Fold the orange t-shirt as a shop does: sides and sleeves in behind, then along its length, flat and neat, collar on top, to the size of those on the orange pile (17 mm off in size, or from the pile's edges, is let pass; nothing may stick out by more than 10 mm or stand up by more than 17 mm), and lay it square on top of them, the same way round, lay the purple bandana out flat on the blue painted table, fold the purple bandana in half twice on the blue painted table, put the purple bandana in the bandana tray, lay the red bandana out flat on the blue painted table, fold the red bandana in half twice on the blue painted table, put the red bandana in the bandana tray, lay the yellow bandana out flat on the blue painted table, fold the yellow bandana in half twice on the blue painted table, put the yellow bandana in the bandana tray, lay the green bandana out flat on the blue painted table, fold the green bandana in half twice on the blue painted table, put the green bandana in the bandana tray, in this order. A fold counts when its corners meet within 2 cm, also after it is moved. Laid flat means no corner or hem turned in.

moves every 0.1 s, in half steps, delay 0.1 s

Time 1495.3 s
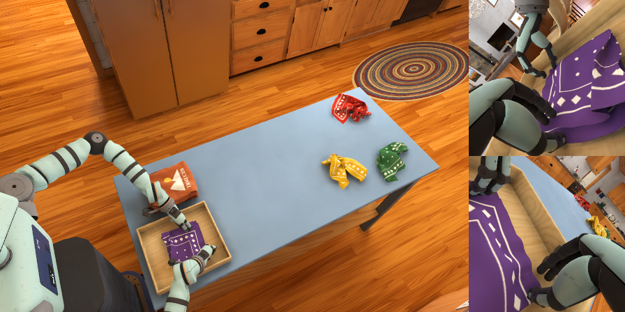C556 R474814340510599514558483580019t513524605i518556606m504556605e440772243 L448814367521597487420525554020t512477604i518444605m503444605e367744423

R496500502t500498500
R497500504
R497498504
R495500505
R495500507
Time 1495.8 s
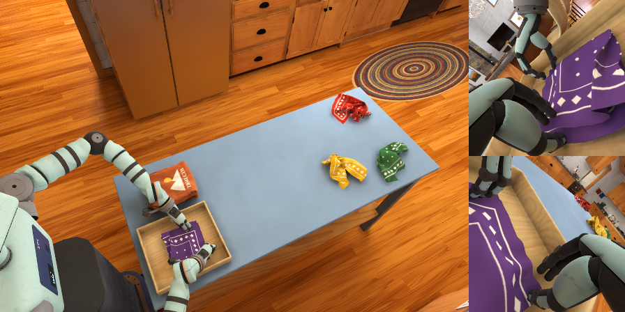C556 R474814341510599514558483580021t512523604i518556606m504556605e440772244 L448814367521597487420525554020t513477604i518444605m503444605e367743423

R495500507
R495500507
Rt502499501
R497498504
R497500504
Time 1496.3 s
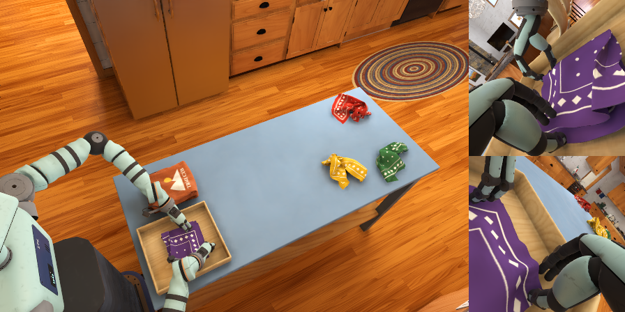C556 R473814342510599514558483580021t512522605i518556606m504556605e439772245 L448814367521597487420525554020t513477604i518444605m503444605e367743423

R497500504
Rt502500500
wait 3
R496498500t502500499
R496496502
R497496504
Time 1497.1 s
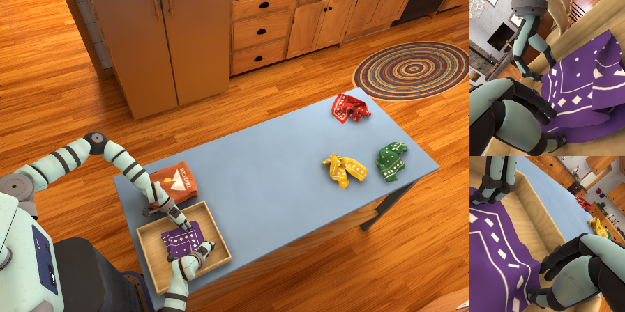C556 R473814343510599514558483580020t513523605i518556606m504556605e439773246 L448814367521597487420525554020t513477604i518444605m503444605e367743423

R497494504t499500500
R495494505 L496500499
R495494507
R497496506 L498502498
R497498504 Lt501505501
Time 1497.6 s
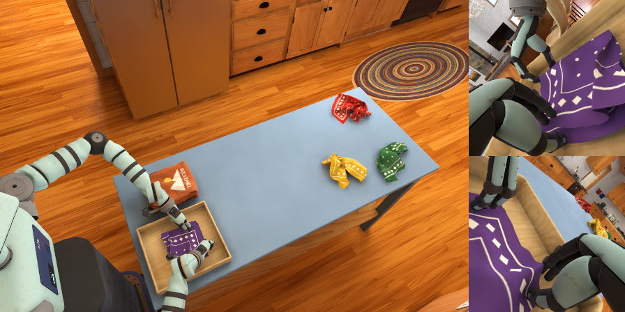C556 R472813345510599514558483580020t513523604i518556606m504556605e439773247 L448814367520597486420525554020t513477605i518444605m503444605e366744423

R495498505
R495498507
hold
R496498502 Lt501504501
hold
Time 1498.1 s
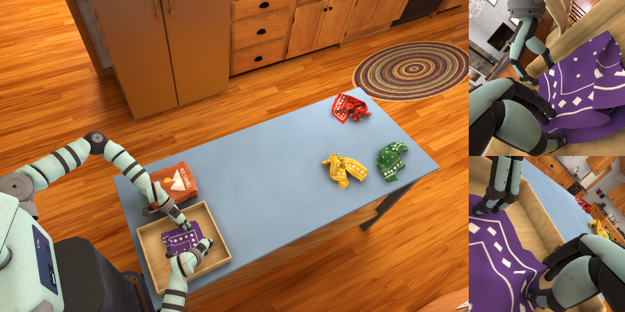C556 R471813346510599514558483580020t513523604i518556606m504556605e439773249 L448814367520597486420525554021t513478605i518444605m503444605e367744423

R498498500
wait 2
R500500500
R500502500
R498502500
R498504500
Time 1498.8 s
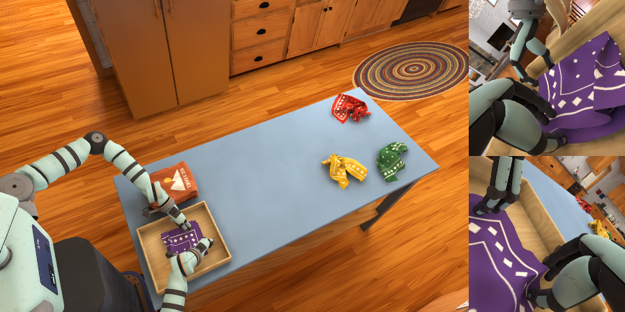C556 R471814347510599514558483580020t513523604i518556606m504556605e439773249 L448814367520597487420525554020t513477605i518444605m503444605e367743423

L498502500
Lt501504501
R500504500
Rt501499501
Lt500504500
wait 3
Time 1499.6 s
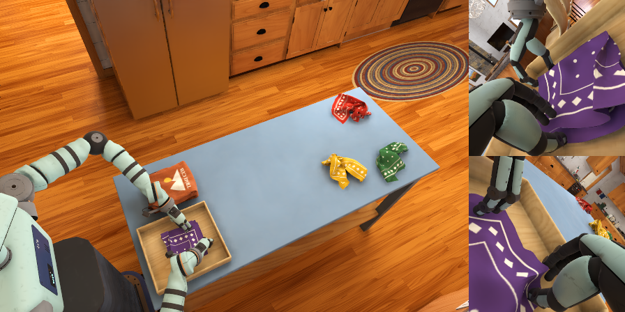C556 R471814347510599514558483580020t512523605i518556606m504556605e439773249 L448814368521597487420525554020t513477604i518444605m503444605e367743423

hold
L498494498
L498490498t500503501
L500486498t500501500
Rt502499501 L502486498t500498500
L506490497500502502500t500497500
L511494495500506502500t500497500
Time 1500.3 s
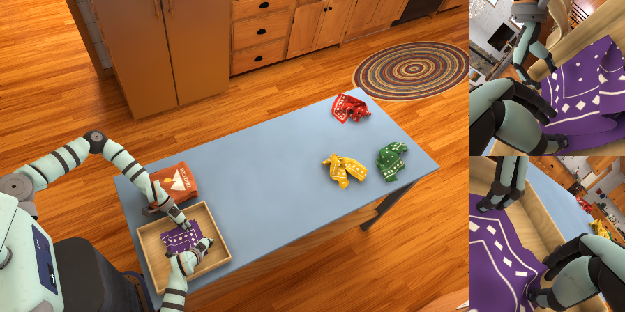C556 R471814347510599514558483580020t512523605i518556606m504556605e439773249 L448812367521597486420525554023t513480605i518444605m503444605e367742423

Rt502498500 L523494491502508502500e547458472
R500504498 L531494492502510502500e537478473
L533496492502510502500e520522479
L531496490502512502500e508550483
L523496493502510502500
